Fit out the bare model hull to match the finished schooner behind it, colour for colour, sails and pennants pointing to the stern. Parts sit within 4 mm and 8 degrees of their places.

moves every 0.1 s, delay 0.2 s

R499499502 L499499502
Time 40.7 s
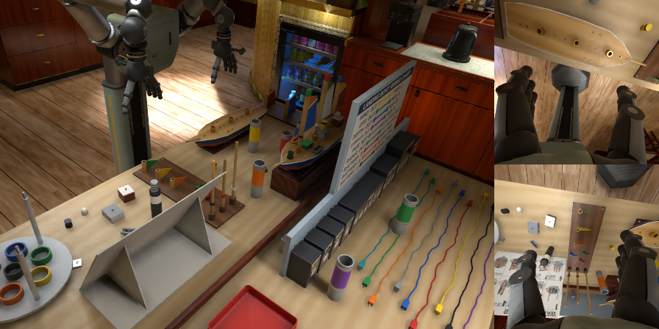C535 R422642539501600500543499590126t500425645i523574647m500574647r477574647e357565579 L483651632499600500456500410126t500576645i523426647m500426647r477426647e475569709

hold
R498499501
R496500500500501499500
R493500500501502498500
R490501499501503498500
R489502499501504498500
R487504499502504498500
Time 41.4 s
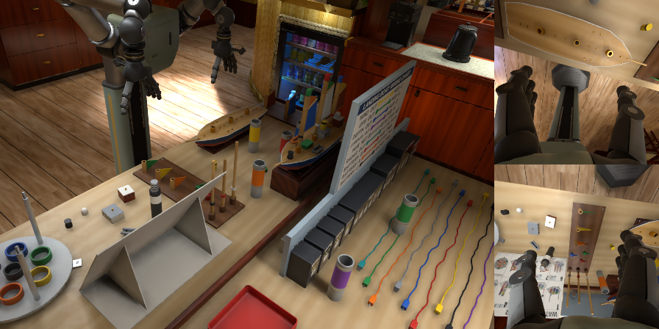C535 R420643538502600501545498589126t500425645i523574647m500574647r477574647e354566579 L483651633499600500456500410126t500576645i523426647m500426647r477426647e475569709

R486505499502504497500e486507498
R485507499503505496500e483509498
R484509500503505496500
R483511501504505496500
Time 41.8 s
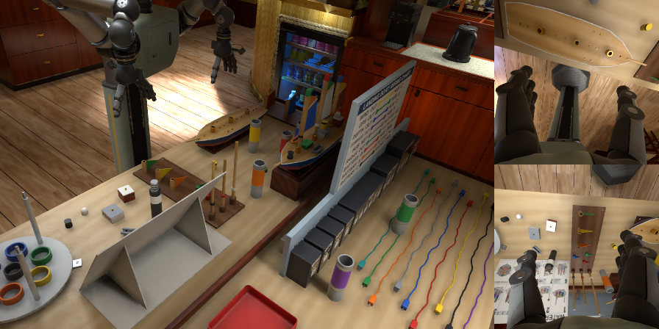C535 R415645537506600504550494586126t500425645i523574647m500574647r477574647e348569578 L483651632499600500456500410126t500576645i523426647m500426647r477426647e475569709

R484513502505505496500
R486516504505505495500 L500500501
R489518506506505495500
R491520509507505495500
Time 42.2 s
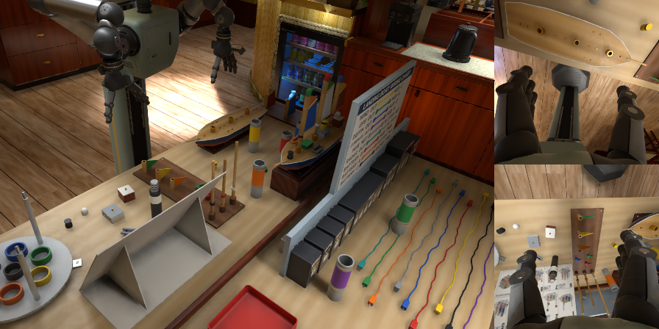C535 R408650537513599509556485582126t500425645i523574647m500574647r477574647e338576576 L483651633499600500456500410126t500576645i523426647m500426647r477426647e475569709

R494522511507504495500
R498523513507502494500
R502524516508501494500e487531490
R507525520508501495500e489535488
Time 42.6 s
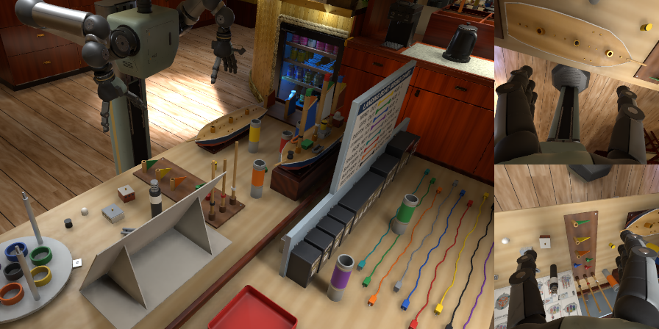C535 R405659540521596518560473575126t500425645i523574647m500574647r477574647e329587573 L483651632499600500456500410126t500576645i523426647m500426647r477426647e475569709

R512524522508500495500e494536487
R516523525508498495500e499536486
R520521528508496495500e501536486
R524519531508495495500e507536485
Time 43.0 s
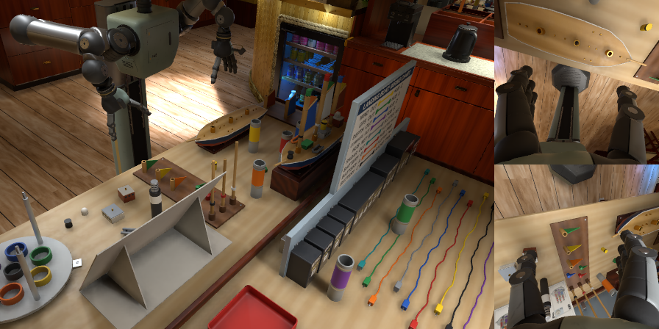C535 R408670548529591529558459570126t500425645i523574647m500574647r477574647e324601569 L483651632499600500456500410126t500576645i523426647m500426647r477426647e475569709

R526516533508494495500e512534485
R528513535506492495500e515532485
R530509536505491496500e521528484
R530506538504490497500e526523484
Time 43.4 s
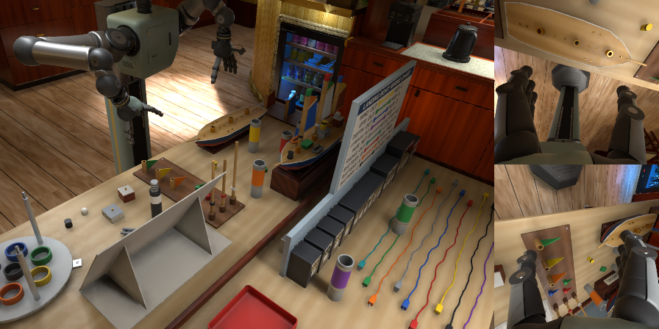C535 R418679561533584543549446568126t500425645i523574647m500574647r477574647e326617563 L483651632499600500456500410126t500576645i523426647m500426647r477426647e475569709

R529503539503490497500e528519486
R527501540501489497500e530516486
R525499539500488498500e532512488
R522497538499488499500e534506489
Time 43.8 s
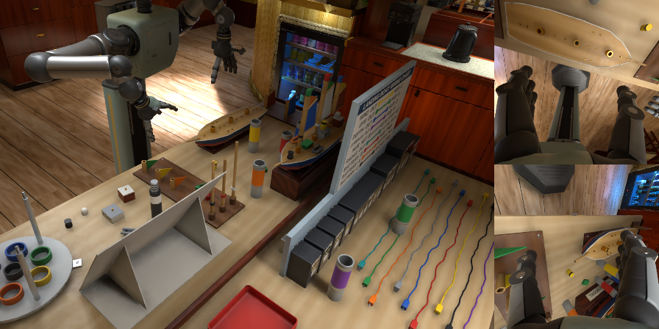C535 R429682575531580551538440571126t500425645i523574647m500574647r477574647e336627556 L483651632499600500456500410126t500576645i523426647m500426647r477426647e475569709

R520495537497488499500e534498490
R516495535495488499500e534495492
R513494532494488500500e536492493
R509495528493489501500e533486494
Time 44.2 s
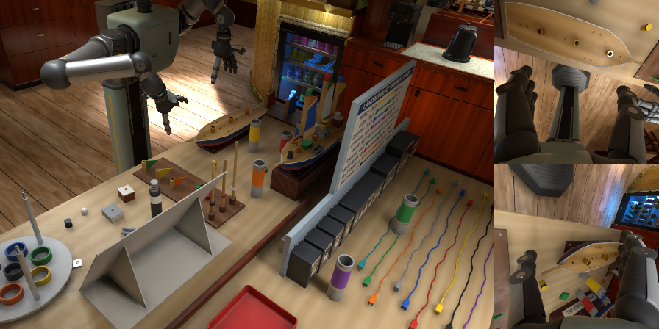C535 R440682592523580556523440577126t500425645i523574647m500574647r477574647e351629551 L483651632499600500456500410126t500576645i523426647m500426647r477426647e475569709

R507495525492490500500e530482498
R505496521492491500500e528481500
R502496517491491501500e527479501
R501497514490492501500e526475504
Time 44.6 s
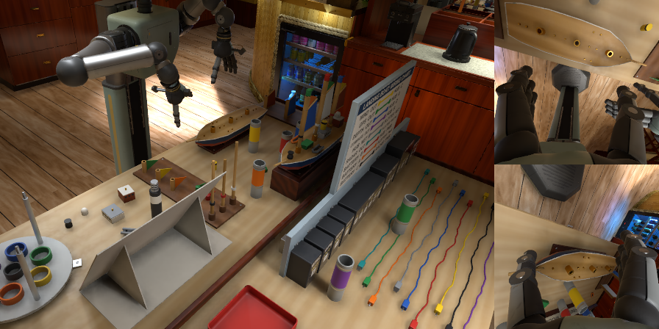C535 R445680606512586549507449586126t500425645i523574647m500574647r477574647e365624549 L483651632499600500456500410126t500576645i523426647m500426647r477426647e475569709

R500497511489493501500e523474505
R498496507489494501500e520475506
R497497504489495501500e517475507
R497497501489496501500e515475508
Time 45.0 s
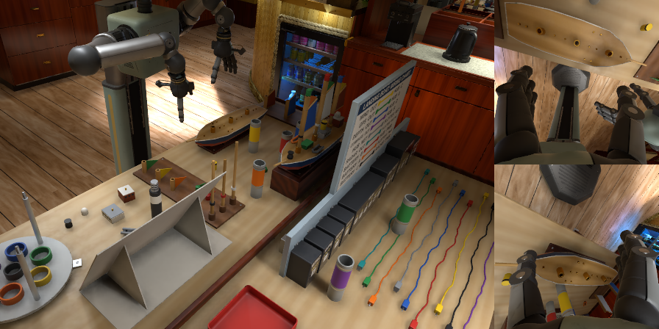C535 R446679611506593537497463593126t500425645i523574647m500574647r477574647e376613551 L483651632499600500456500410126t500576645i523426647m500426647r477426647e475569709

R496497499490496501500e512476509
R496497498490497501500e511476510
R496497497490498501500e510478510
R496496496491498501500e508480509
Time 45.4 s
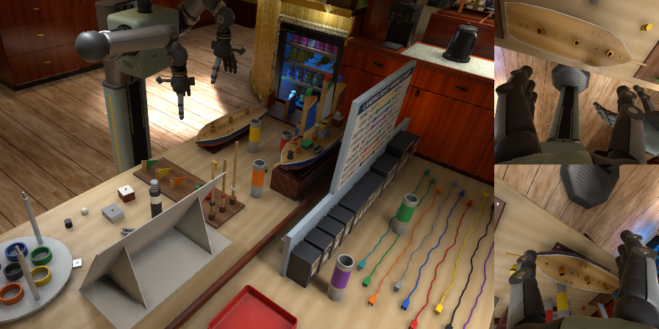C535 R444678611502598522491478597126t500425645i523574647m500574647r477574647e382602554 L483651632499600500456500410126t500576645i523426647m500426647r477426647e475569709

R496496495492498501500e506482509
R497497496493499501500e505483508
R497497496494500500500e503487507
R497497497495500500500e502490505
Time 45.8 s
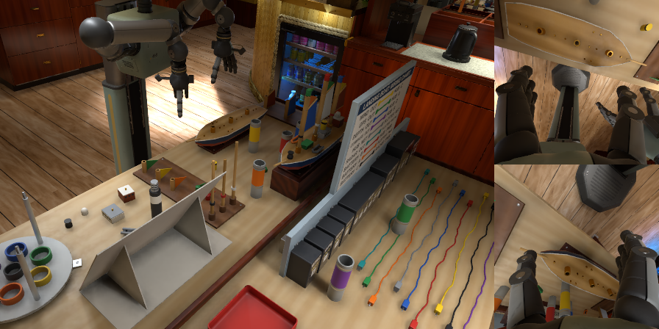C535 R443677609500600509488491599126t500425645i523574647m500574647r477574647e384593558 L483651632499600500456500410126t500576645i523426647m500426647r477426647e475569709

R498498498496499500500e503492505
R499498499e502494504
R499498500499500500500
hold
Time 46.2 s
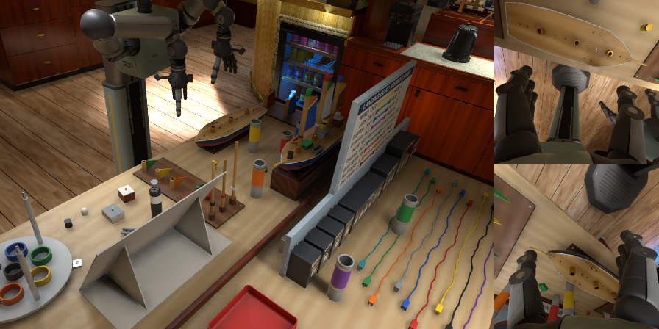C535 R442676606500600501488499599126t500425645i523574647m500574647r477574647e385588561 L483651632499600500456500410126t500576645i523426647m500426647r477426647e475569709

hold
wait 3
R499499503
hold
R499498502
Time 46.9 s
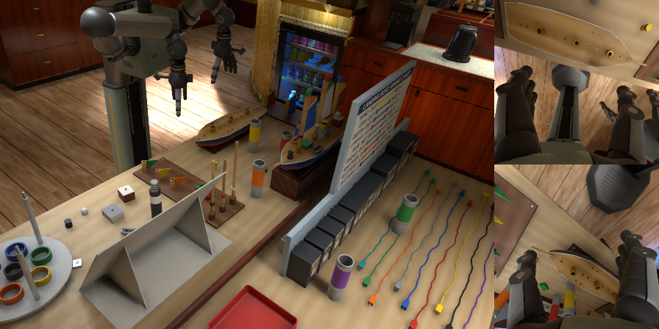C535 R442676606500600500488500599126t500425645i523574647m500574647r477574647e385588561 L483651632499600500456500410126t500576645i523426647m500426647r477426647e475569709

hold
hold
L499498502
R500495501e502495500 L499494502e500496499
R500487501e502487500 L500487502e500488499
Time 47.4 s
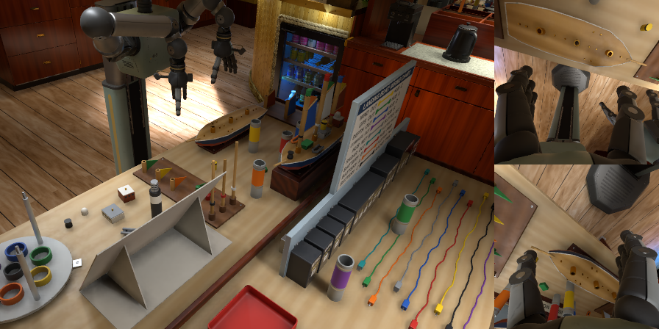C535 R442676606500600500488500599126t500425645i523574647m500574647r477574647e385587561 L483651632499600500456500410126t500576645i523426647m500426647r477426647e475569709

R499478502e502480500 L500479502e500481498
R499474502e501477501 L499474502e499478498
R499473502e501477501 L499473501e498477498
R499475502e502478501 L499475501e498478498
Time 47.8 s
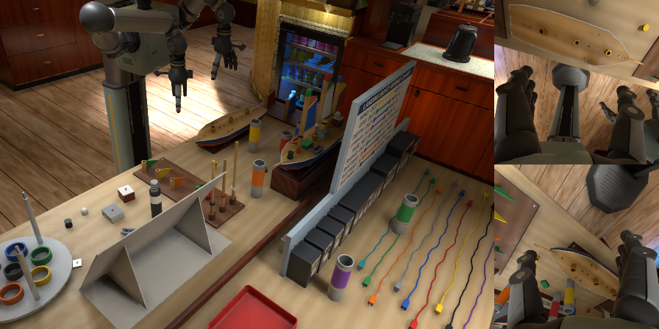C535 R442671606500600500488500599126t500425645i523574647m500574647r477574647e385582562 L483646633499600500456500410126t500576645i523426647m500426647r477426647e475564709

R500479501e503479500 L500479501e500480498
R500486501e504483499 L500486502e503484498
R500493501
hold
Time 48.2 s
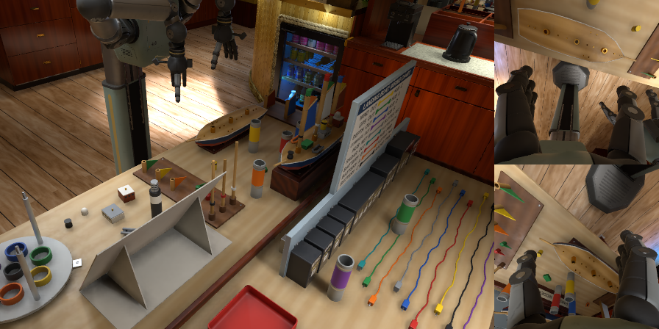C535 R442660606500600500488500599126t500425645i523574647m500574647r477574647e385572562 L483635632499600500456500410126t500576645i523426647m500426647r477426647e474554709

hold
R499498502
hold
hold
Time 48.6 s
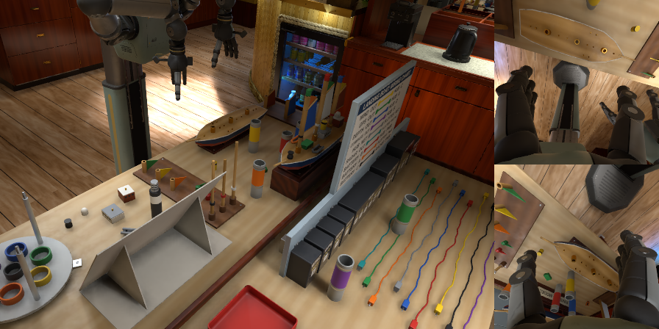C535 R442659606500600500488500599126t500425645i523574647m500574647r477574647e385570561 L483634632499600500456500410126t500576645i523426647m500426647r477426647e475552709

B505499500
B513497500
L501500500 B522495500
B530494500
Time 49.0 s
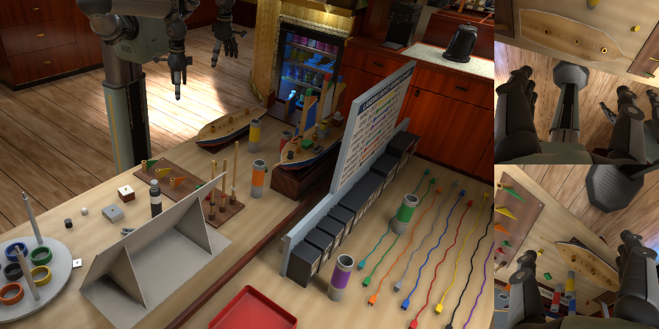C535 R442659606500600500488500599126t500425645i523574647m500574647r477574647e386570561 L483634633499600500456500410126t500576645i523426647m500426647r477426647e476552709

B538492500
B544491500
B548490500
B551489500
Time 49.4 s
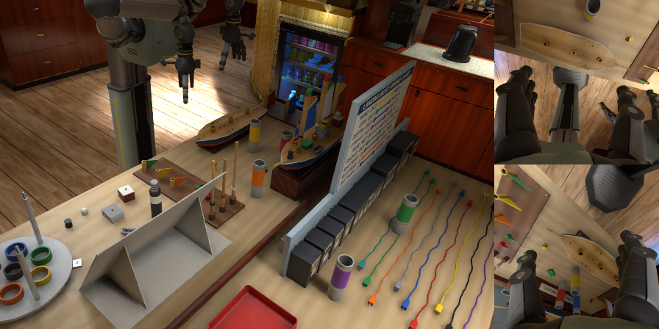C535 R452659598500600500488500599126t500425645i523574647m500574647r477574647e396570553 L493634624499600500456500410126t500576645i523426647m500426647r477426647e486552700

B553489500
B555489499
B554489499
B551489500
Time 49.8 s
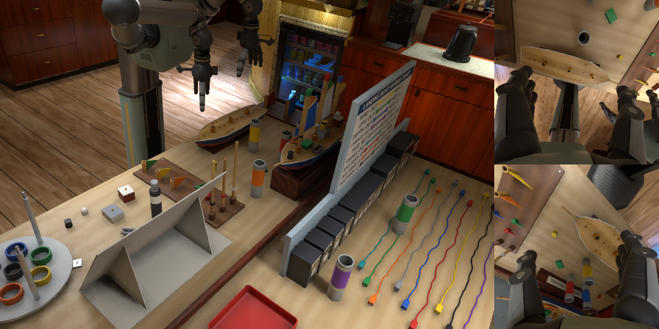C535 R470659584500600500488500599126t500425645i523574647m500574647r477574647e413570539 L511634610499600500456500410126t500576645i523426647m500426647r477426647e503552687

B548490500
B543491500
B537492500
B529494500
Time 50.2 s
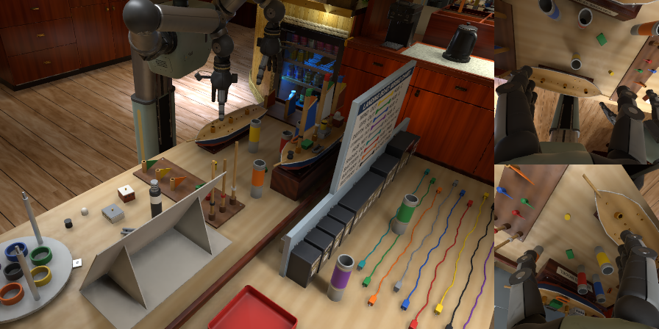C535 R486659571500600501488500599126t500425645i523574647m500574647r477574647e431570525 L528634597499600500456500410126t500576645i523426647m500426647r477426647e522552673

B522495500
B513497500
hold
hold
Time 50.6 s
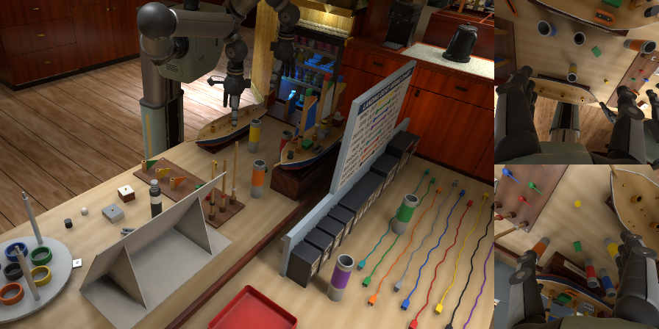C535 R498659562500600501488499599126t500425645i523574647m500574647r477574647e442570517 L540634588499600500456500410126t500576645i523426647m500426647r477426647e533551664

hold
hold
hold
hold
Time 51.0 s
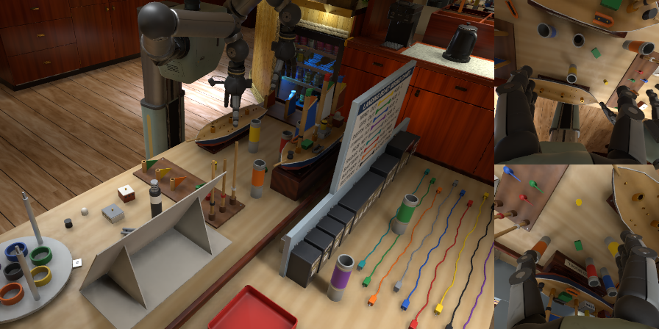C535 R499658561500600500488500599126t500425645i523574647m500574647r477574647e443570516 L541633587500600500456500410126t500576645i523426647m500426647r477426647e533551664

hold
hold
hold
R499499502 Li500498499r500498499
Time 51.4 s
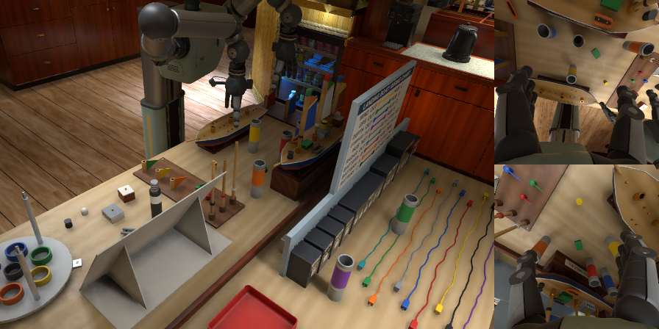C535 R500659561500600501488499599126t500425645i523574647m500574647r477574647e443570516 L541634587499600500456500410126t500576645i523426647m500426647r477426647e533552663

Li500490495r500490495
L500500501i500486493r500486493
Li500480489r500480489
Li500484491r500484491
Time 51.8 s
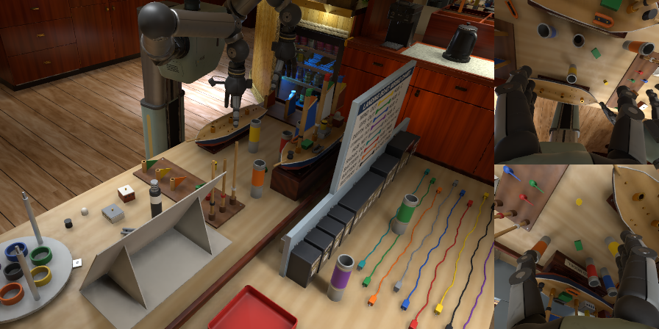C535 R500659561500600500488500599126t500425645i523574647m500574647r477574647e443570516 L541634587499600500456500410126t500576645i523424646m500426647r477424646e533552663

Li500487491r500487491
Li500491492r500491492
Li500494495r500494495
hold
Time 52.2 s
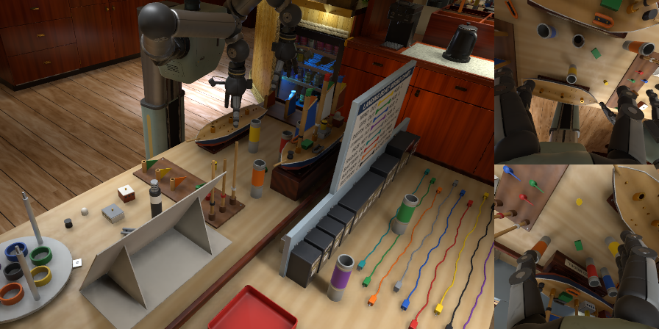C535 R500659561500600500488500599126t500425645i523574647m500574647r477574647e443570516 L541634587499600500456500410126t500576645i523405635m500426647r477405635e533552663

L507500508500499500500t500496500m500504500
L520500517500497500500t500493500m500507500
L532500526500496500500t500490500m500510500
L539500531500495500500t500489500m500510500
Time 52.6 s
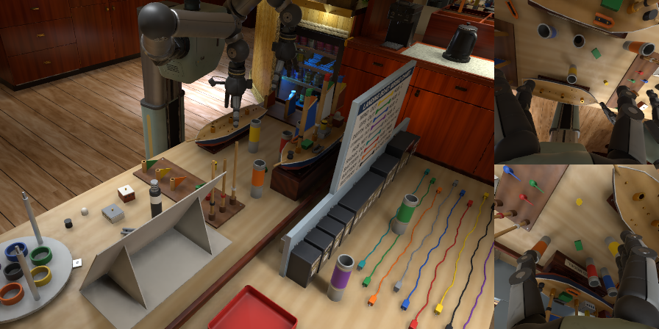C535 R500659561500600500488500599126t500425645i523574647m500574647r477574647e443570516 L541634587499600500456500410126t500576645i523397629m500426647r477397629e534552664

L542500534501495500500t500490500m500511500
L543500534501494499500t500492500m500511500
L543499533501494499500t500494500m500511500
L543500534501494499500t500495500m500511500
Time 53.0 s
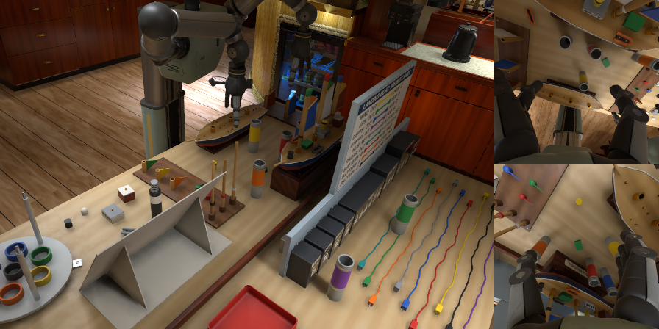C535 R500659561500600500488500599126t500425645i523574647m500574647r477574647e443570516 L559634600499600501463500407106t500563646i523397629m500439647r477397629e539552673

L544500535500494499500t500494499m500511498
L544500535500495499500t500493499m500511493
L544502534501495500500t500492499m500511489
L542506533501494500500t500491500m500511487
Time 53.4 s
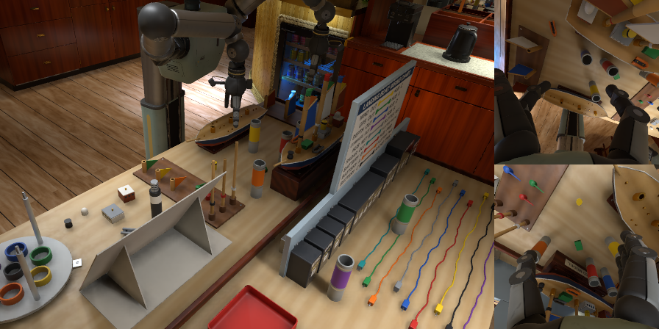C535 R500659561500600500488500599126t500425645i523574647m500574647r477574647e443570516 L578634614500600501471501404086t500556646i523397629m500453647r477397629e543553681

L540514531501494499500t500491497m500510490
L537524530501494499500t500490494m500504494
L531534525501494499500t500491490m500503497
L522544518500495499500t500491488m500503499
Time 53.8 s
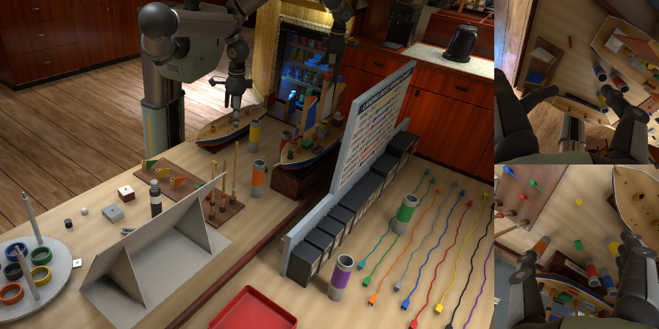C535 R500659561500600500488500599126t500425645i523574647m500574647r477574647e443570516 L597638628499600502479502402062t500548645i523397629m500468633r477397629e547557685

L513549511500496499500t500491489
L506551506t500493495m500501500e519531504
L501545502500499499500t500497502i500502501m500510497r500502501e516529503
L499536501t500504503i500500499m500501500r500500499e514527503
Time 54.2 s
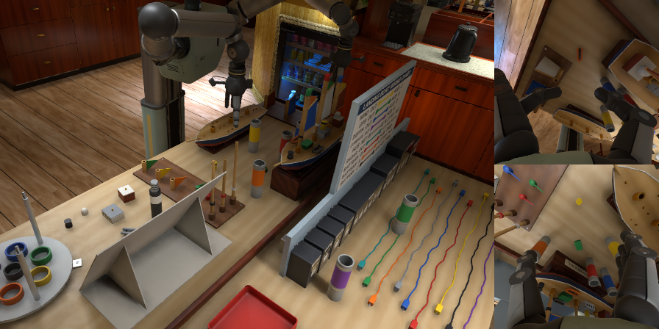C535 R500659561500600500488500599126t500425645i523574647m500574647r477574647e443570516 L608656636500600503487503401046t500535633i523397629m500471630r477397629e555567688

L498522501t500501498i500499499m500499500r500499499e510520501
L499508501t500498497e504510500
L499500501t500496497m500497501
Lt500495498i500503503m500509497r500503503
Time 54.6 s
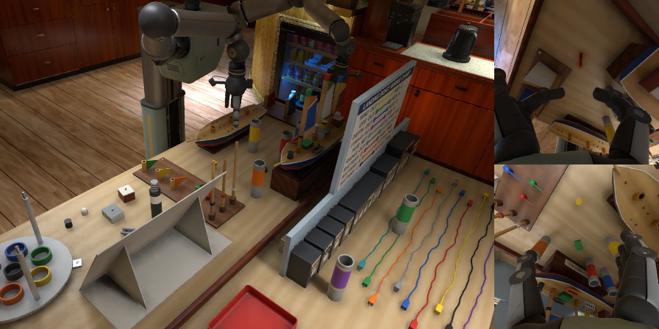C535 R500659561500600500488500599126t500425645i523574647m500574647r477574647e443570516 L608672637500600503488503401041t500534632i523398629m500475630r477398629e560578690

Lt500501499i500501501m500499500r500501501
Lt500499500
Lm500495502
L498499501t500499500i500499499r500499499
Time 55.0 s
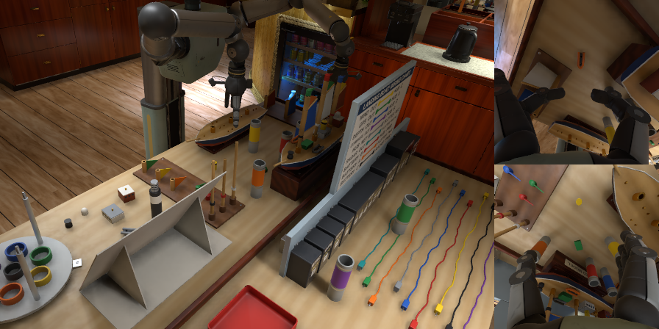C535 R500659561500600500488500599126t500425645i523574647m500574647r477574647e443570516 L608672637500600503488503401036t500530629i523398629m500476629r477398629e561578690

Li500498498r500498498
hold
hold
L501510503502499500500
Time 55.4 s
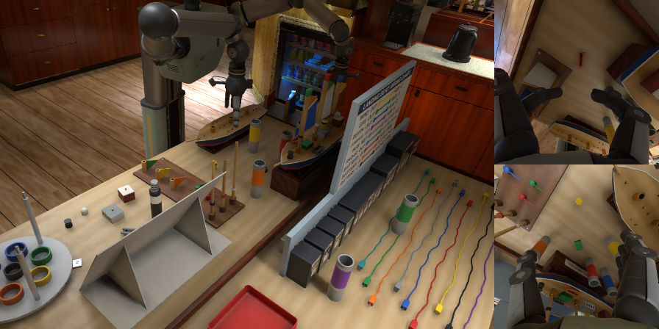C535 R500659561500600500488500599126t500425645i523574647m500574647r477574647e443570516 L608672637500600503488503401040t500530629i523399631m500472631r477399631e561578690

L503522504503499500500
L503534504504498499500
L503539503503498499500e508528488
L501543502e509533492
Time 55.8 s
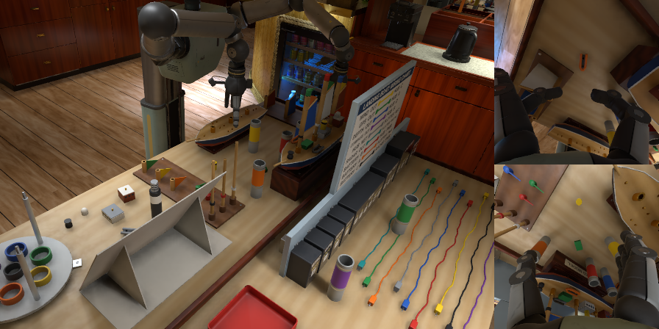C535 R500659561500600500488500599126t500425645i523574647m500574647r477574647e443570516 L609679638500600506489506401040t500530629i523399631m500472631r477399631e561581688

L500542501e508532494
L499542502500500499500e507534496
L498540502e505533494
L499534502e503528494
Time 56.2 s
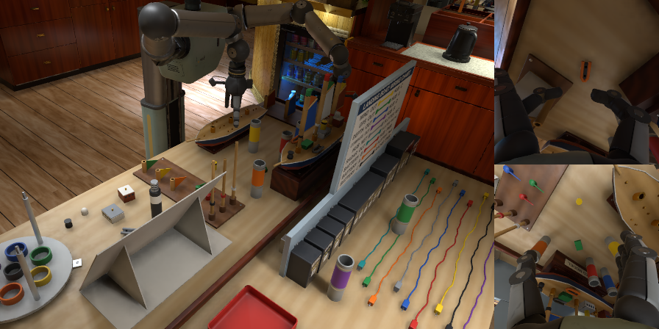C535 R500658561500600500488500599126t500425645i523574647m500574647r477574647e443570516 L610698638500600509490509401040t500530629i523399631m500472631r477399631e565593685

L499525500e501518493
L499514500e500511494
hold
L499498501
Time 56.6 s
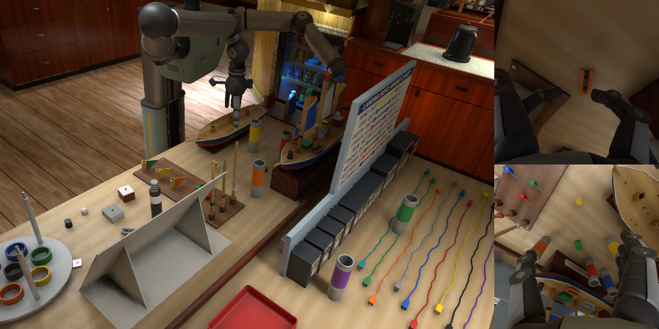C535 R500659561500600500488500599126t500425645i523574647m500574647r477574647e443570516 L610712638500600509490509401040t500530629i523399631m500472631r477399631e566604684

hold
L498500500
L495507495500499500500
L491514491500498500500
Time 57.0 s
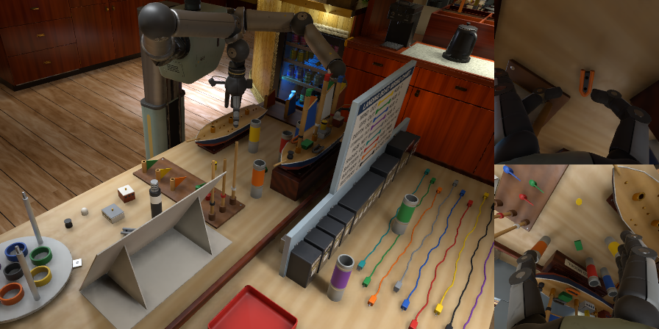C535 R500659561500600500488500599126t500425645i523574647m500574647r477574647e443570516 L610712638501600509491509401040t500530629i523399631m500472631r477399631e567605684

L492519492
L495521496e500523493
L497519499
L499516501
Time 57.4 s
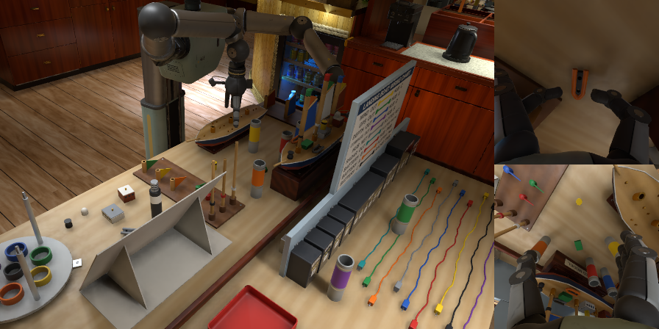C535 R500659561500600500488500599126t500425645i523574647m500574647r477574647e443570516 L607717635501600509492509401040t500530629i523399631m500472631r477399631e566609681

L499509501
hold
hold
hold
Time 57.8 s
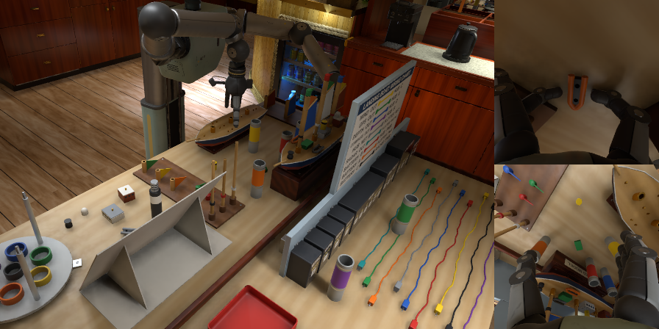C535 R500659561500600500488500599126t500425645i523574647m500574647r477574647e443570516 L607724635501600509492509401040t500529628i523399631m500472631r477399631e566615680

L498499501t500498501i500498498m500502500r500498498
Lt500499500m500503499
Lt500497499i500501500m500506498r500500499
L499499501t500494498i500503503m500509496r500503503
Lt500493498i500506505m500510496r500506505
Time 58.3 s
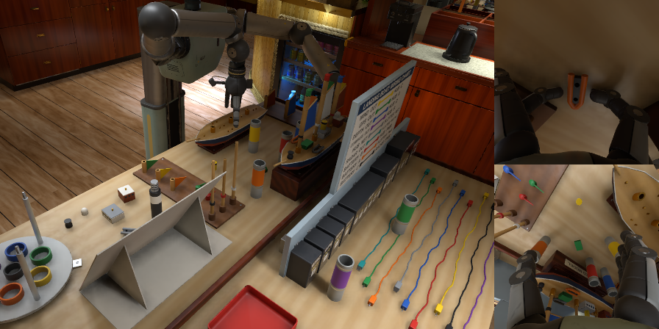C535 R500659561500600500488500599126t500425645i523574647m500574647r477574647e443570516 L607724635501600509492509401037t500529629i523400631m500474630r477400631e566615680

Lt500494499i500506504r500507505
Lt500495499i500506504m500505499r500508506
Lt500495499i500505503m500504500
Lt500495499i500507504m500505500
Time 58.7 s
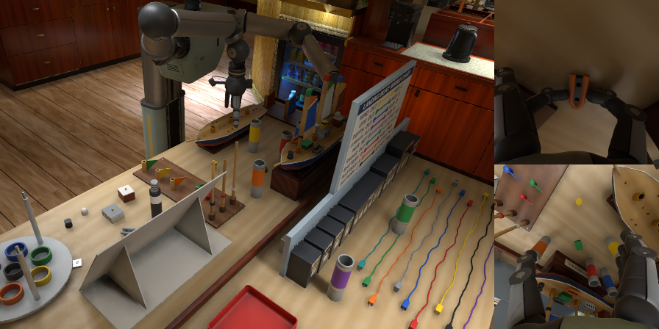C535 R500659561500600500488500599126t500425645i523574647m500574647r477574647e443570516 L606724635501600509492509401022t500523627i523407637m500483627r477403634e566615680

Lt500495499i500507504m500507499r500507505
Lt500494499i500507504m500508498
Li500507503m500509497
Li500505503r500506504
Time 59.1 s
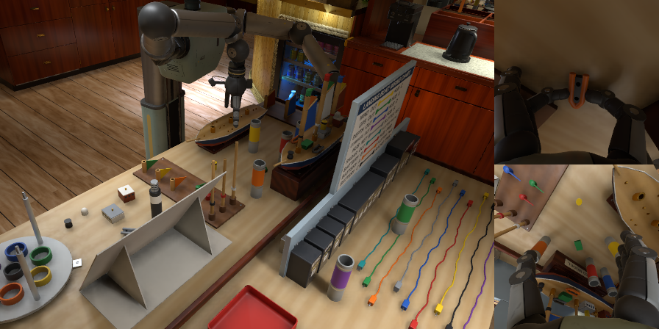C535 R500659561500600500488500599126t500425645i523574647m500574647r477574647e443570516 L606724635501600509492509401020t500521628i523414641m500483629r477406636e566615680

Lt500494498i500505502m500510495
Lr500506504
hold
L499500501
L500492501
L501483503r500507504
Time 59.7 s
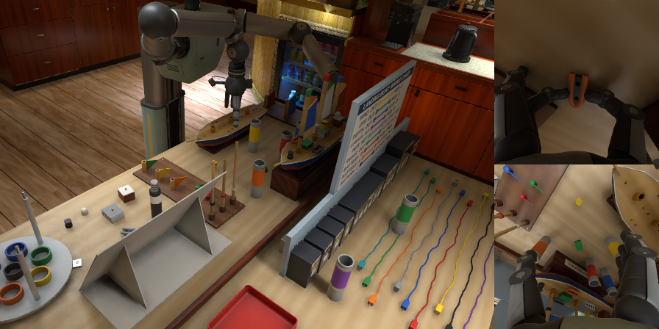C535 R500659561500600500488500599126t500425645i523574647m500574647r477574647e443570516 L606723635501600510492510401020t500520628i523421645m500483629r477407637e566615679

L504473507
L505468510t500495498r500504502
L505464509r500505503
L503464506m500511494r500506503
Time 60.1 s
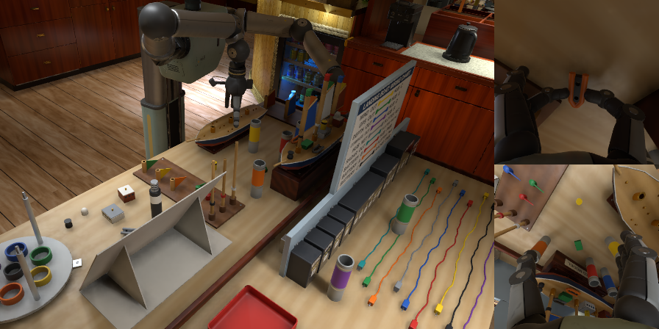C535 R500659561500600500488500599126t500425645i523574647m500574647r477574647e443570516 L607719635501600509492509401020t500520628i523422645m500482629r477413641e567610682

L501463503
L499463501
L499462501r500503501
L499463501
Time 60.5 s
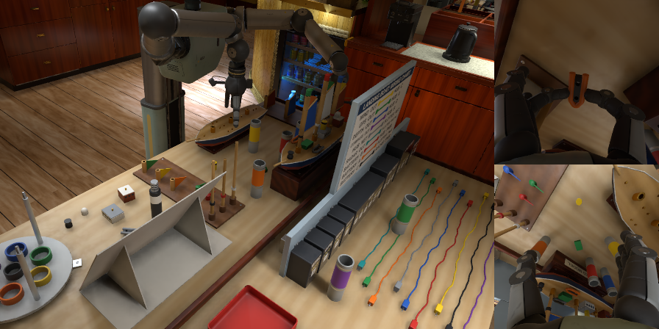C535 R500659561500600500488500599126t500425645i523574647m500574647r477574647e443570516 L609703638501600509492509401020t500520628i523422645m500482629r477418644e567601687

L499464501e494476495
L499464501e493474494
L499467501e494481495
L499473501e494484494
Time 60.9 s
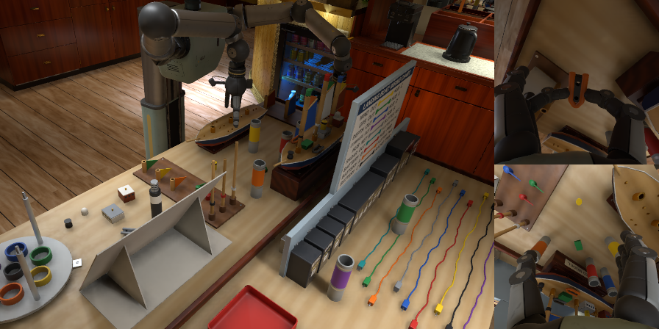C535 R500659561500600500488500599126t500425645i523574647m500574647r477574647e443570516 L609687638501600509492509401020t500520628i523422645m500483629r477422645e565591688

L499485501e496490494
hold
hold
hold
